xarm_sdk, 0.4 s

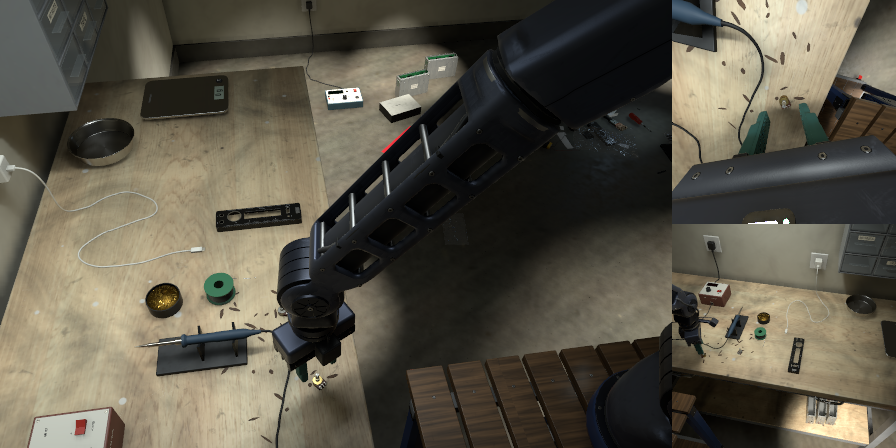R 288 437 65, 0 0 -100, 45 -89 0, 42. Camera -109 461 823, 67 -9 -74, -14 -99 0
arm.set_servo_cartesian([288.4, 437.1, 64.7, 180.0, -0.1, 27.0])
arm.set_gripper_position(325)

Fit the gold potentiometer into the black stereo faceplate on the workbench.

arm.set_servo_cartesian([287.3, 436.2, 31.7, 179.9, -0.1, 35.7])
arm.set_gripper_position(255)
